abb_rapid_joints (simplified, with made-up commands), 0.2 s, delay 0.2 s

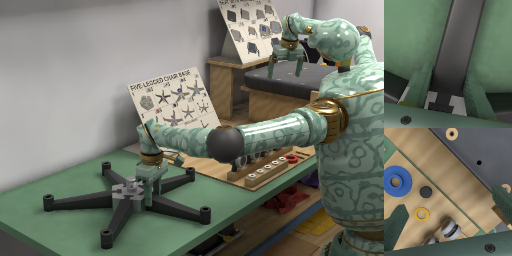R joints 156 62 -114 115 148 -123 132, 477 -330 273, 18 -14 -97, -64 -77 0, 110. L joints 106 68 -99 87 120 -97 54, 547 456 35, 0 0 -100, -10 100 0, 39. Torso joints 177. Base. Camera -338 1619 758, 51 -80 -32, -84 -54 0
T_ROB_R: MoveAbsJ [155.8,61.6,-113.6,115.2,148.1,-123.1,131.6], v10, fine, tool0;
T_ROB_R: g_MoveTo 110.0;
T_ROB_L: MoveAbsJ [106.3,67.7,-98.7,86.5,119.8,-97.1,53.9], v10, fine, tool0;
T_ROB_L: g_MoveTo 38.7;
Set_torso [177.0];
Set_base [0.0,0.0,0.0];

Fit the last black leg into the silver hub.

T_ROB_L: MoveAbsJ [106.1,67.6,-98.6,86.2,119.9,-97.1,53.6], v10, fine, tool0;
T_ROB_L: g_MoveTo 65.7;
Set_base [0.0,0.1,0.0];
